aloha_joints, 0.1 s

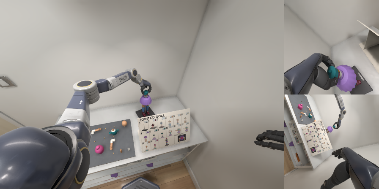R joints 91 65 -45 114 98 -101 -49, 359 -363 494, 30 -17 -94, 51 86 0, 96, tips 15 -12 123, 21 106 124, 4 106 125, -13 107 122, -28 104 102. L joints 32 82 -94 42 110 -50 -38, 691 220 313, 0 0 -100, -77 64 0, 34, tips 14 -22 124, 24 -70 125, 7 -71 125, -10 -43 56, -22 -42 51. Torso joints 722. Base. Camera 112 29 849, 69 27 -68, 36 -93 0
[0.550, 1.438, -1.638, 0.740, 1.914, -0.879, -0.667, 0.35, 0.014, -0.022, 0.124, 0.024, -0.070, 0.125, 0.007, -0.071, 0.125, -0.010, -0.043, 0.056, -0.022, -0.042, 0.051, 1.591, 1.141, -0.778, 1.986, 1.707, -1.759, -0.859, 1.00, 0.015, -0.012, 0.123, 0.021, 0.106, 0.124, 0.004, 0.106, 0.125, -0.013, 0.107, 0.122, -0.028, 0.104, 0.102, 0.722, 0.000, 0.000, 0.000]

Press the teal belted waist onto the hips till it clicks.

[0.567, 1.426, -1.656, 0.778, 1.888, -0.834, -0.614, 0.20, 0.016, -0.042, 0.119, 0.022, -0.060, 0.123, 0.007, -0.061, 0.122, -0.011, -0.042, 0.056, -0.021, -0.042, 0.051, 1.591, 1.140, -0.778, 1.986, 1.708, -1.759, -0.859, 1.00, 0.015, -0.012, 0.123, 0.021, 0.106, 0.124, 0.004, 0.106, 0.125, -0.013, 0.107, 0.122, -0.028, 0.104, 0.102, 0.722, 0.000, 0.000, 0.000]
